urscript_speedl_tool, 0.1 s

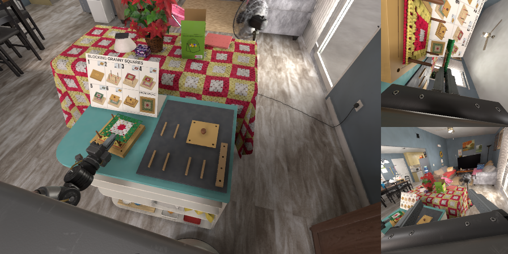R 520 182 210, -25 7 97, 96 -6 26, 110. L -345 661 459, 35 6 94, 2 -100 6, 5. Base. Camera 1584, 0 79 62, 100 0 0

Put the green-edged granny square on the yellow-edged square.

speedl(in_tool([0.000, 0.000, 0.000, 0.00, 0.00, 0.00]), a=5) # right
rq_move(0) # right
speedl(in_tool([0.169, -0.037, 0.008, 0.01, -0.11, -0.01]), a=5) # left
rq_move(255) # left
set_base([0.000, 0.000, 0.00])
